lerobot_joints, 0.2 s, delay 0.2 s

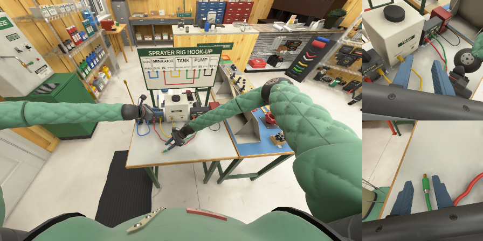R joints 81 23 -131 97 -13 24 -115, 583 84 60, -34 74 -58, 91 42 0, 34. L joints 83 58 -110 124 21 -21 -120, 708 126 291, 55 -65 -52, -76 -65 0, 34. Torso joints 928. Base. Head -1 48. Camera 145 1 835, 66 -2 -75, -2 -100 0
{"right_j1.pos": 81.5, "right_j2.pos": 23.3, "right_j3.pos": -130.7, "right_j4.pos": 97.4, "right_j5.pos": -12.8, "right_j6.pos": 24.4, "right_j7.pos": -114.7, "right_grip.pos": 31, "left_j1.pos": 83.1, "left_j2.pos": 58.3, "left_j3.pos": -109.6, "left_j4.pos": 123.7, "left_j5.pos": 20.5, "left_j6.pos": -21.4, "left_j7.pos": -120.4, "left_grip.pos": 30, "t1.pos": 927.9, "forward.pos": 0.0, "left.pos": 0.0, "turn_left.pos": 0.0, "pan.pos": -1.3, "tilt.pos": 47.9}

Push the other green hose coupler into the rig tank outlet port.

{"right_j1.pos": 78.8, "right_j2.pos": 22.3, "right_j3.pos": -130.3, "right_j4.pos": 95.8, "right_j5.pos": -11.4, "right_j6.pos": 21.8, "right_j7.pos": -116.0, "right_grip.pos": 31, "left_j1.pos": 83.2, "left_j2.pos": 58.3, "left_j3.pos": -109.7, "left_j4.pos": 123.7, "left_j5.pos": 20.6, "left_j6.pos": -21.4, "left_j7.pos": -120.4, "left_grip.pos": 30, "t1.pos": 927.6, "forward.pos": 0.0, "left.pos": 0.0, "turn_left.pos": 0.0, "pan.pos": -1.3, "tilt.pos": 47.9}
